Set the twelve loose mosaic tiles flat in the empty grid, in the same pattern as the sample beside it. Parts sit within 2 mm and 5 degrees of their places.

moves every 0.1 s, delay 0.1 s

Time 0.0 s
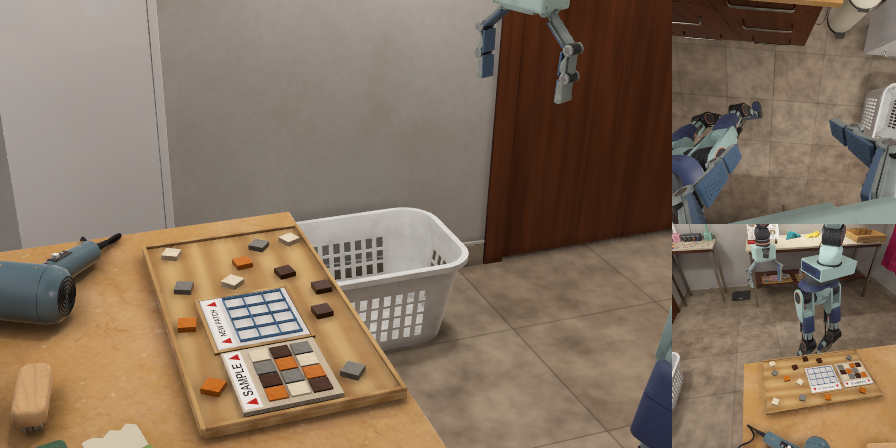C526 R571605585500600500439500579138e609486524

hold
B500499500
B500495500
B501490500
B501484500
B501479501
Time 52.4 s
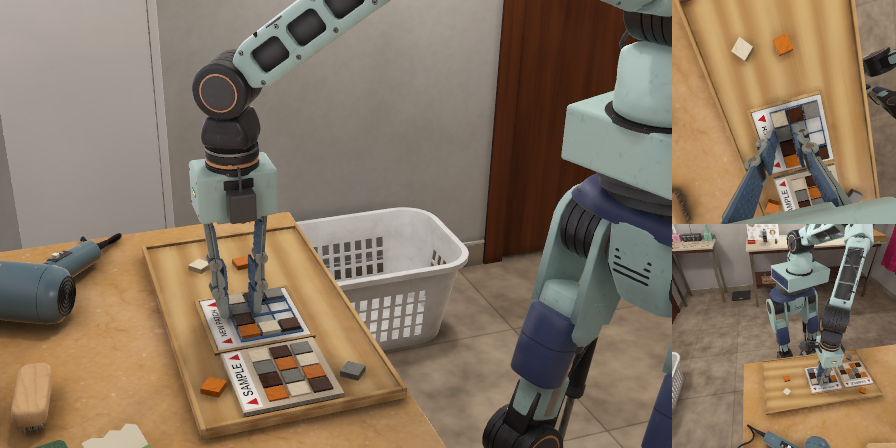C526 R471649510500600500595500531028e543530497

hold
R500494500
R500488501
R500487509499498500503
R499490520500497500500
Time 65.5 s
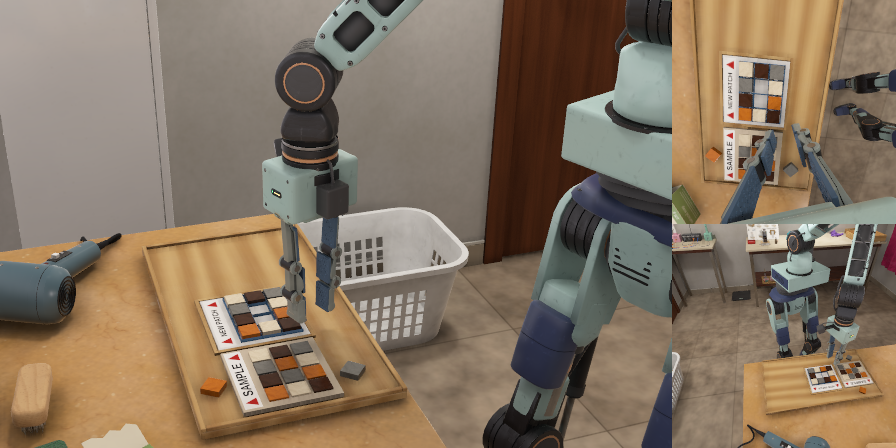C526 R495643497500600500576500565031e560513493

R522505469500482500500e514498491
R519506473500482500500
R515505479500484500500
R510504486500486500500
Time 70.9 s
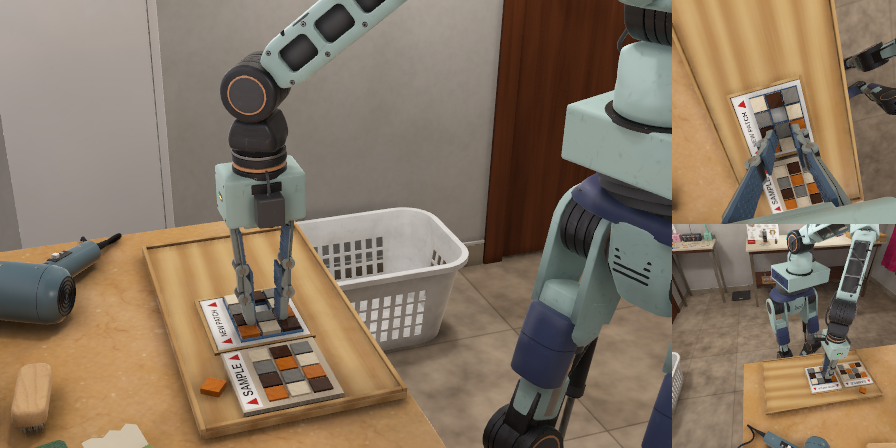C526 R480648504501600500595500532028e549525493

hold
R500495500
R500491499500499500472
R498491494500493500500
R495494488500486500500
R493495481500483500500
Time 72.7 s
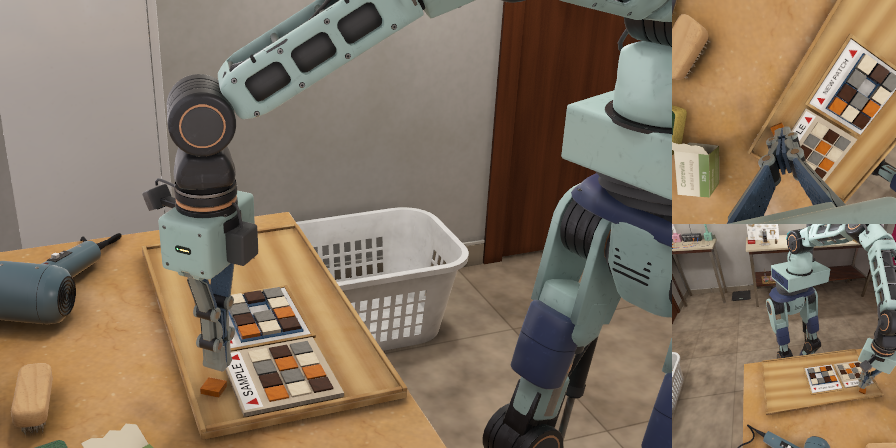C526 R468645472501600501541499591000e545537491

R499502497500496500500
hold
hold
hold
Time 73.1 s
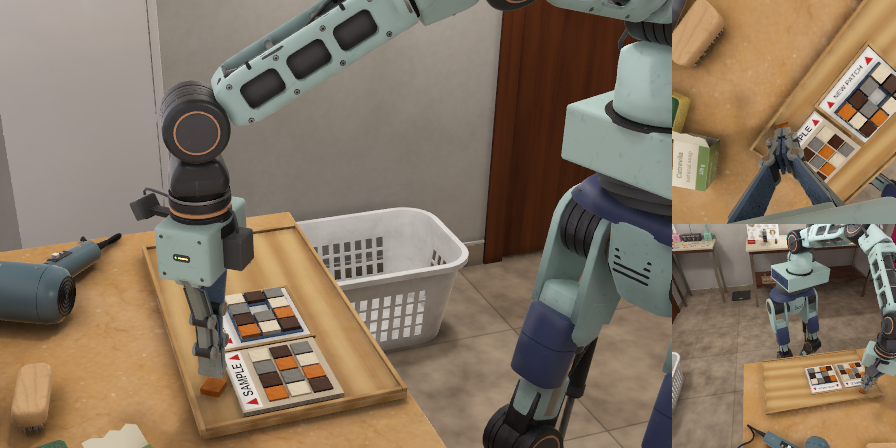C526 R467646471501600501533499594000e544539491

R500506500
R500511500
R500511500
R500507500
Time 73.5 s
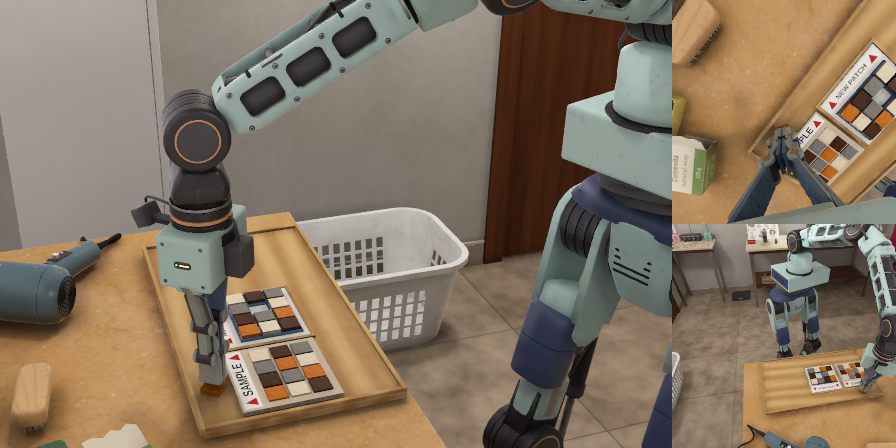C526 R467649471501600500533499594000e543540491

R501504500
R500502500500499500500
R500501501500495500500
R499501503500491500500
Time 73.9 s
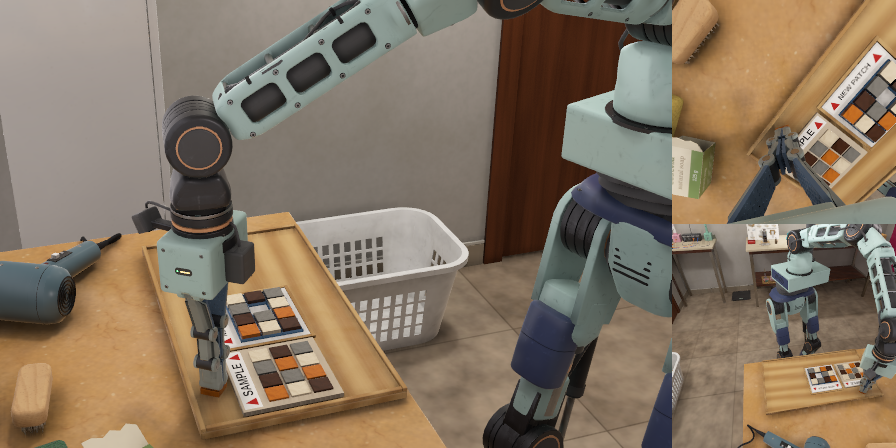C526 R467650471501600500531499595000e543541491

R499501504500488500500
R498501506500486500500
R498501506500485500500e499500502
R498501506500485500500
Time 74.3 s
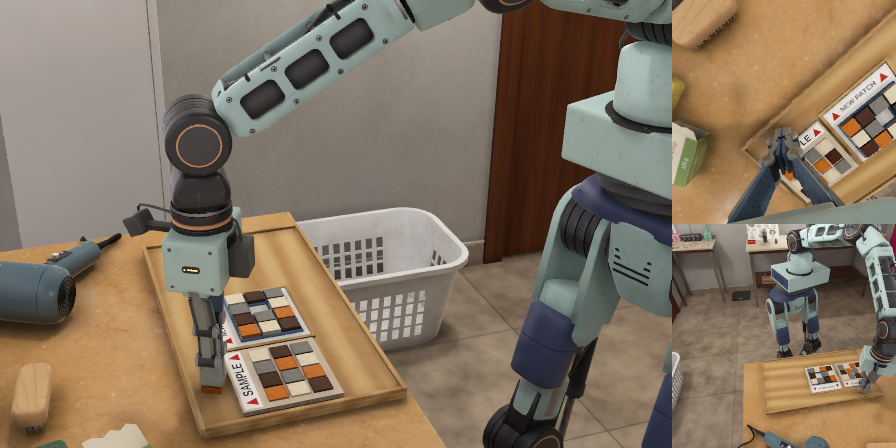C526 R467650473500600500513500599000e542540492

R499501504500487500500
R498501504500489500500
R499498502500494500500
R499494500500498500525
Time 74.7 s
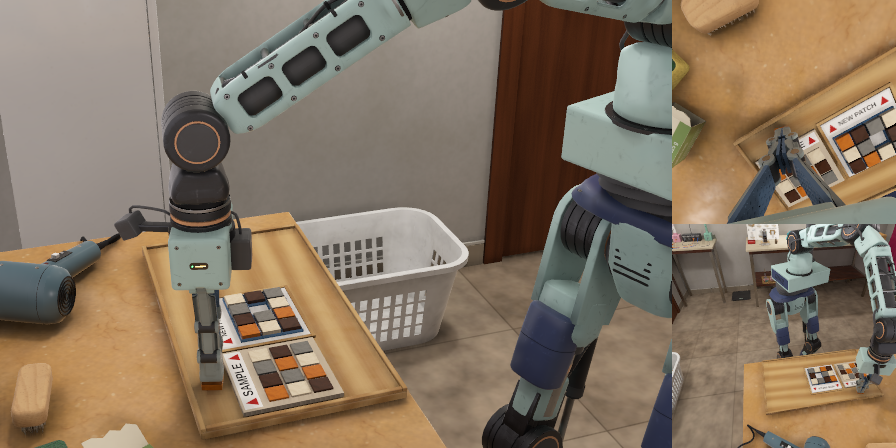C526 R466650474500600500495500600000e542539493

R500491498
R501491498
R501495499
R500498499
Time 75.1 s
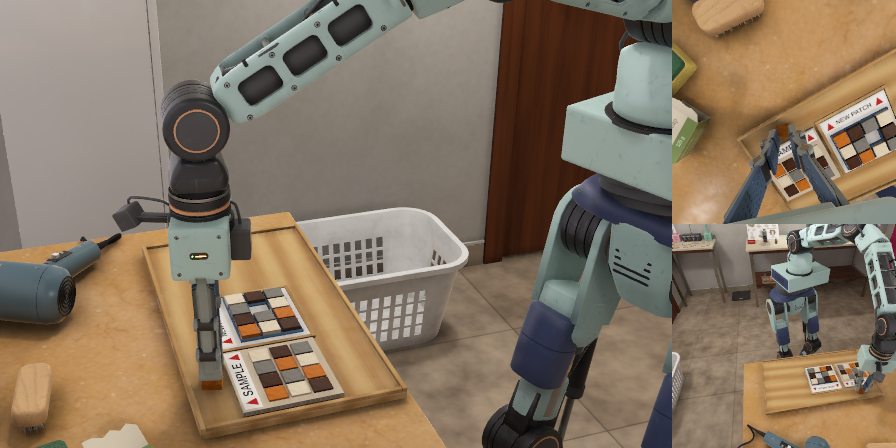C526 R466647474500600500494500600025e542538494

hold
hold
hold
R500505500500502500500
R500509501500504500500
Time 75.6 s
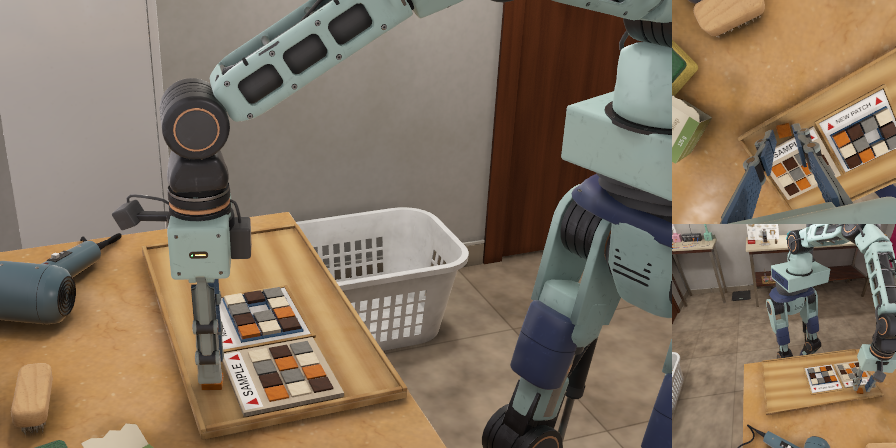C526 R466647474500600500495500600031e542537494

R500508501
hold
R500502500
R500503499
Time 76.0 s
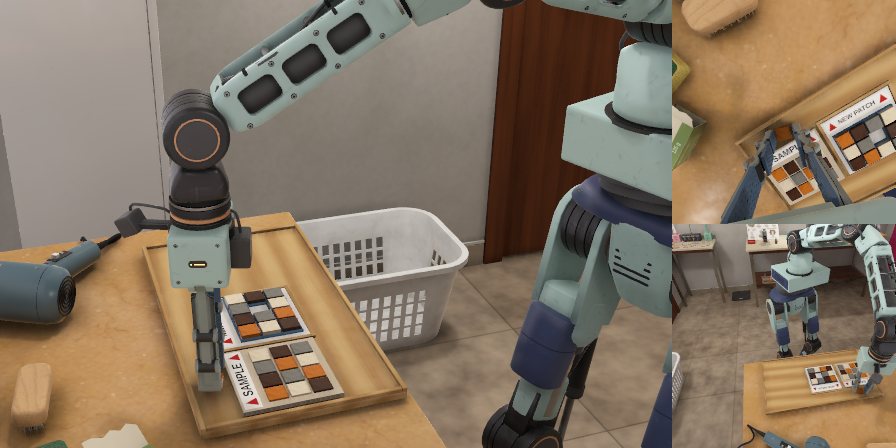C526 R466649474500600500498500600031e542539493

R500503499
hold
R500500500500500500489
hold
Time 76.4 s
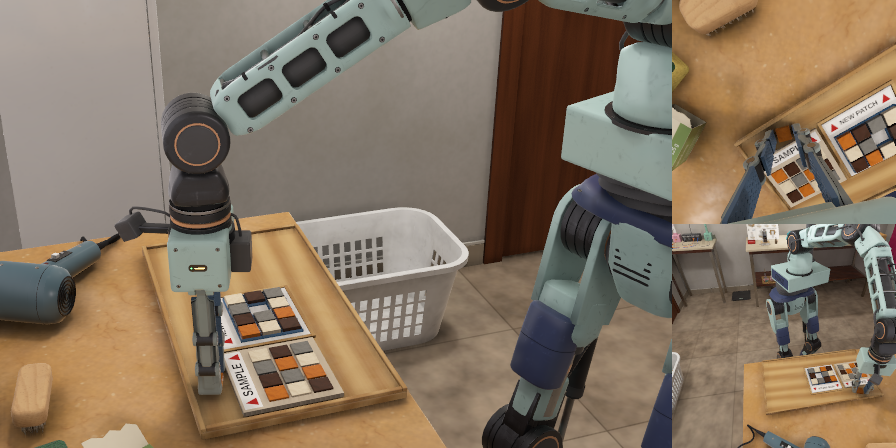C526 R466650474500600500498500600031e542540493

hold
hold
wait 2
R500494500
R500488501500501500500
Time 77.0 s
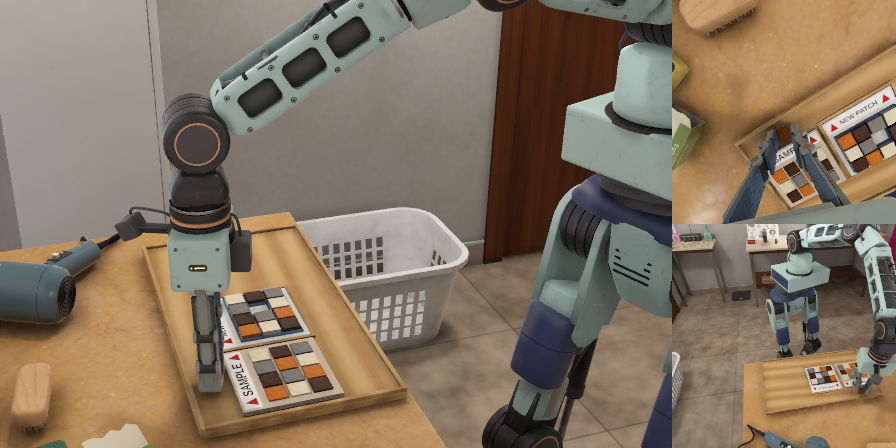C526 R466650474501600500498500600022e542540493

R501485506500508500500
R503488511500515500500
R504491516500518500500
R506494520501519500500
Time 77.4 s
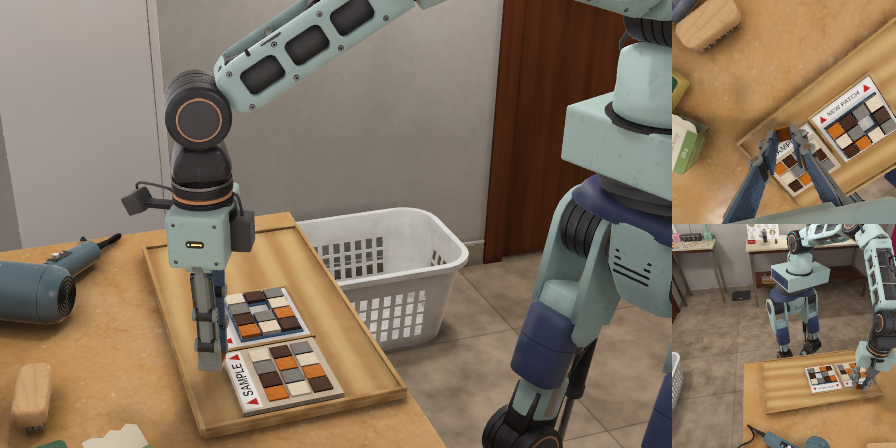C526 R467645477500600500513500599022e543535494

R507495522501519500500
R506496523500519499500
R506497523500519499500
R506499524501519500500
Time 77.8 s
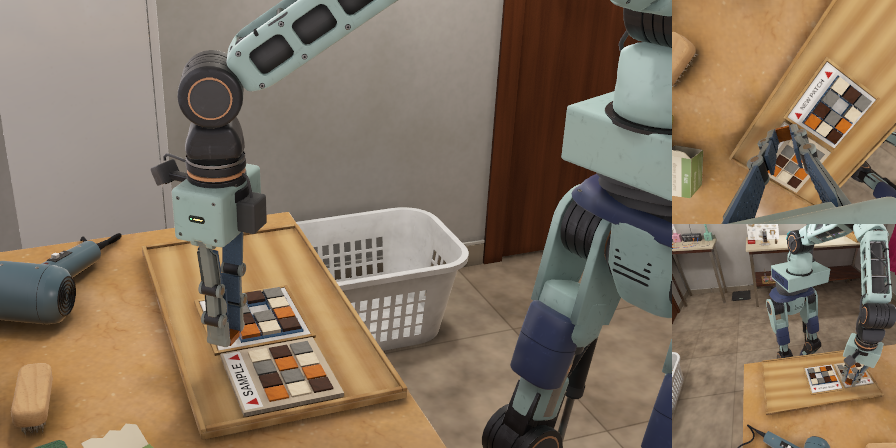C526 R470643486501600500541500591022e546529495

R507499522500518500500
R507500522500518500500
R506501524500519500500
R506502523501519500500e502497500
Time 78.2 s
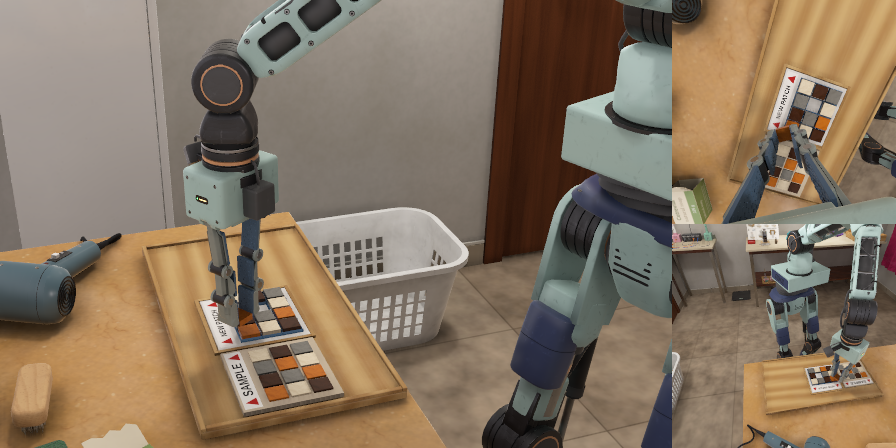C526 R473642496500600500564500576022e547525496

R506503524501519500500e502498499
R507504523500519499500e500498501
R506504521500519500500e499499502
R505504518500518500500e499500501
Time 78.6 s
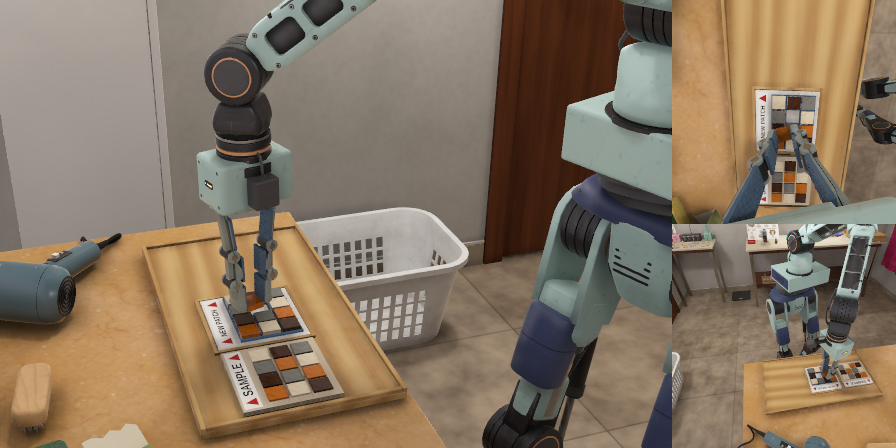C526 R476644506501600500584500555022e547524497

R504504514501516500500
R502503510501514500500
R501502505500510500500
R501501502500505500500
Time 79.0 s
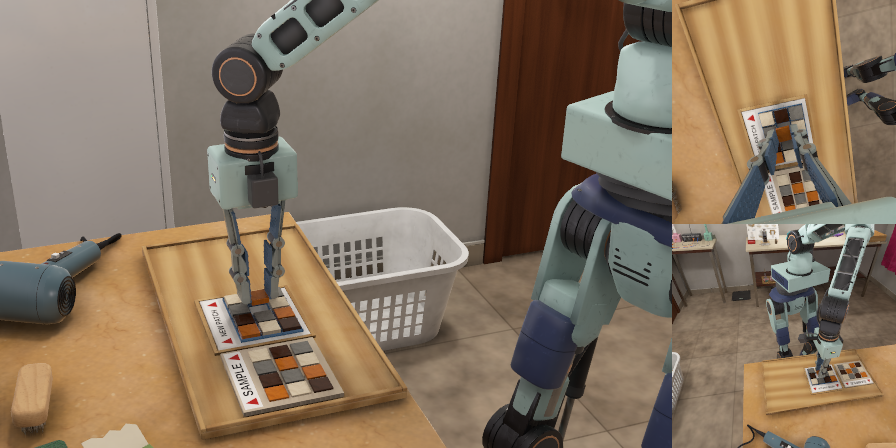C526 R477645512500600500594499534022e547524497

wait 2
R500500500500500500500
hold
R500501500
R500504500
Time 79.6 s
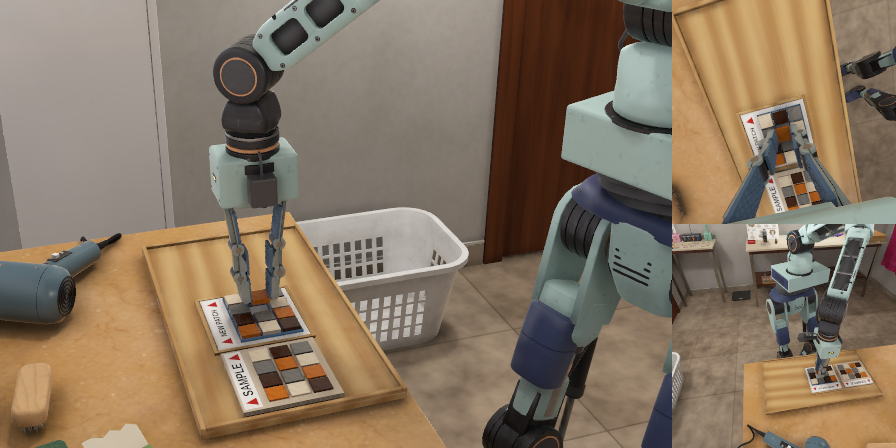C526 R477645512500600500595500532022e547524497

R500507500
R500506500
R500504500
hold
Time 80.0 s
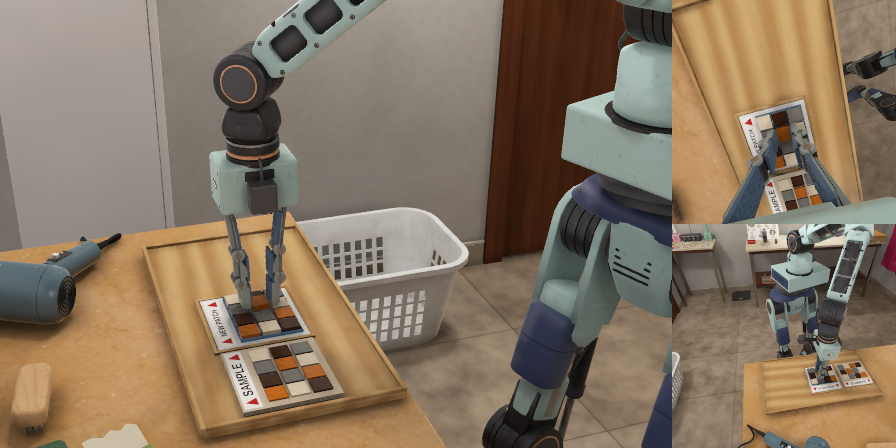C526 R477648512501600500595499532022e546525497

R500501499500500500505
hold
R500500500
hold
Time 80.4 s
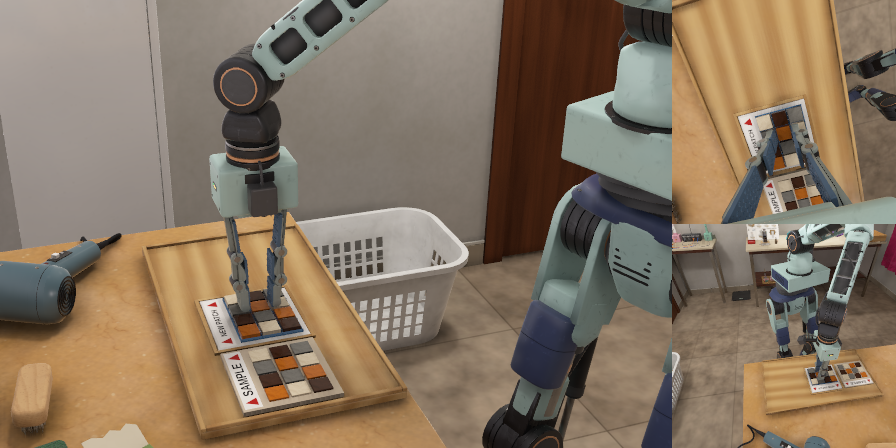C526 R477648512501600500595499532028e546526496

hold
hold
R500493500
R500485500500500500532
R503476501
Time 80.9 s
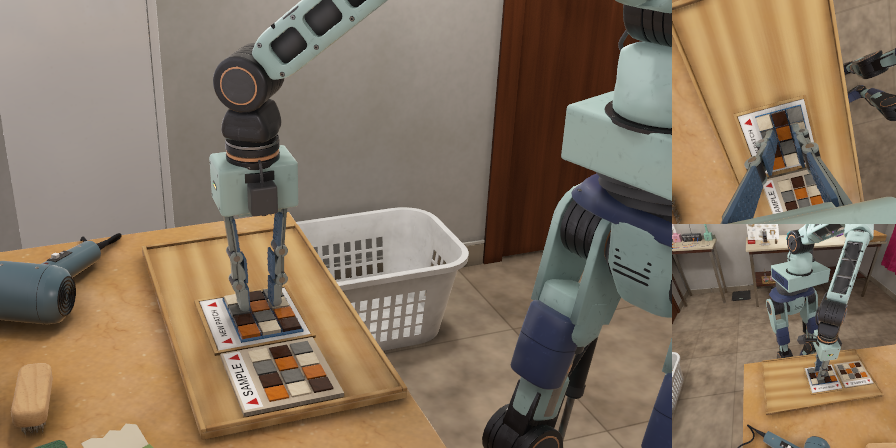C526 R477647512500600500595499532028e546525497

R507469502
R513462503
R519461505
R523465507
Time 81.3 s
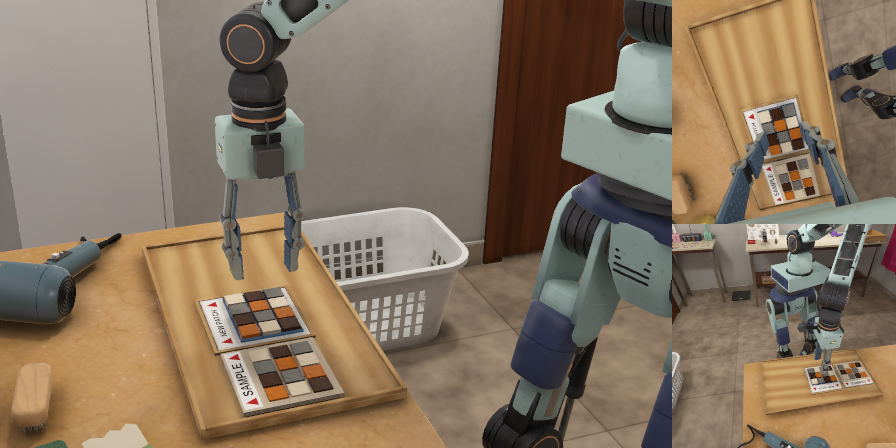C526 R480634513500600500595500532060e552516498

R525472508
R521481506e519483502
R515488504
R508494502
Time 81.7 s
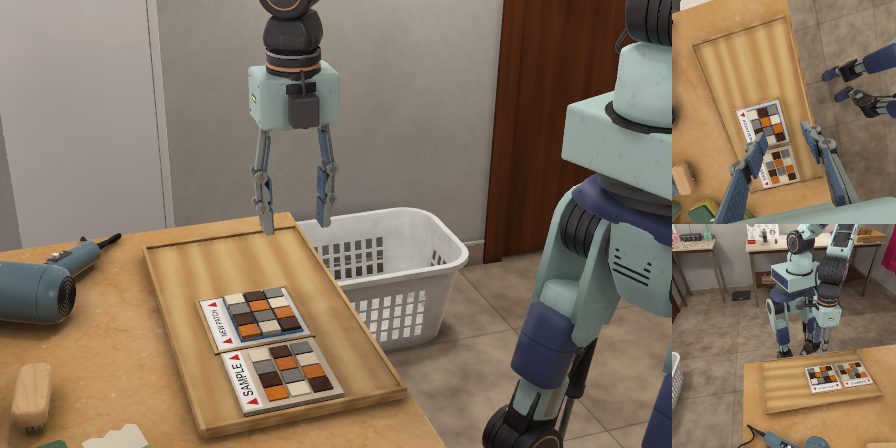C526 R490621516500600500595500531060e563504500

R503498501
hold
hold
R500500500
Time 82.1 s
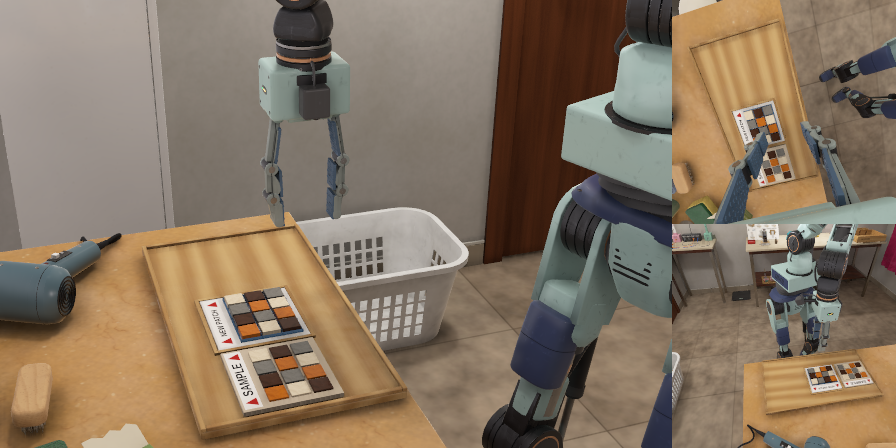C526 R492620516500600500595500531060e565503500

hold
hold
hold
hold
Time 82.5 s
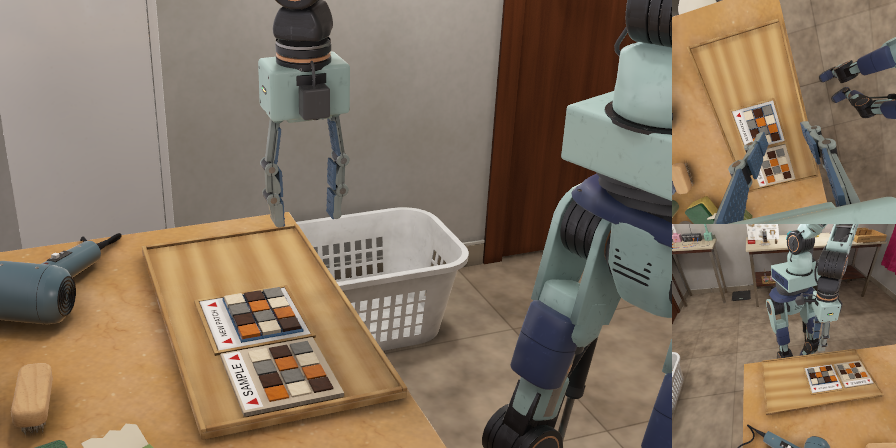C526 R492620516500600500595499531060e565503500

hold
hold
hold
hold
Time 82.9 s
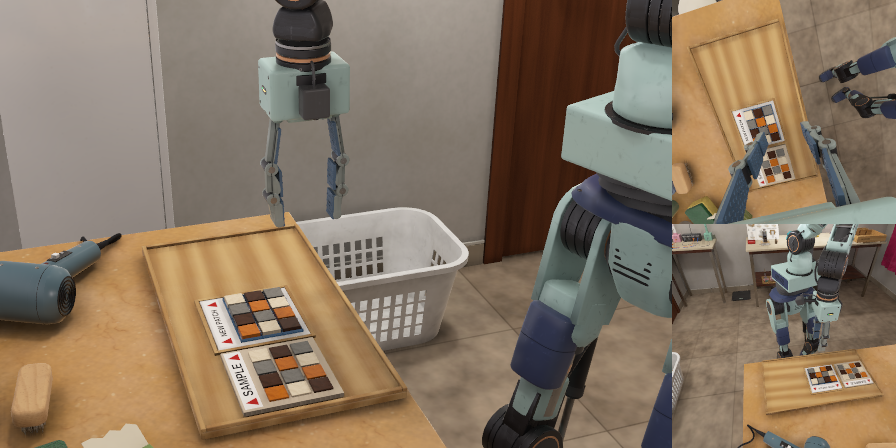C526 R492620516500600500595499531060e565503500

done
